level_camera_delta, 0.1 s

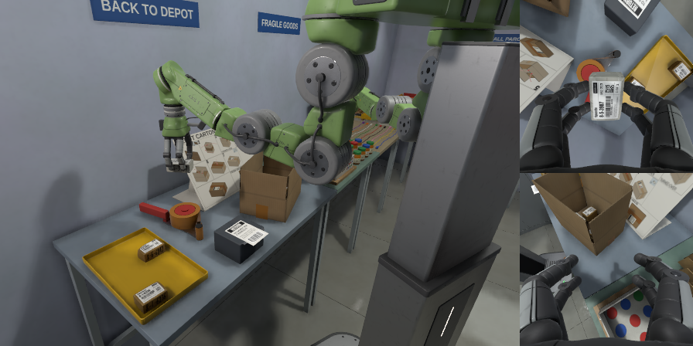R 295 389 1241, -65 70 -29, -41 0 91, 80, tips 19 -48 147, 18 48 147, -18 48 147, -18 -48 146. L -240 350 835, 1 100 0, -6 0 -100, 44, tips 18 30 146, 18 -30 146, -18 -30 146, -18 30 146. Base. Camera 614, 1 41 91, 100 -3 0

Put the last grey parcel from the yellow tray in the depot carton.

R500500500500500500499t499500500i500500500m500500500r500500501 L540496543500526499485t500491498i500513497m500513497r500487497 B500500500
